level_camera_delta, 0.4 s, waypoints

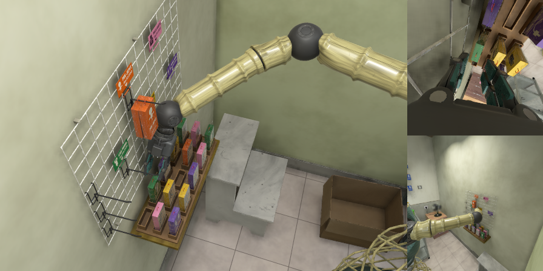R -167 1103 733, -25 92 -28, 94 16 -31, 38. Base. Camera 1301, 0 78 63, 100 0 0

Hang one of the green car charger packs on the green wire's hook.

R503532499499499495494
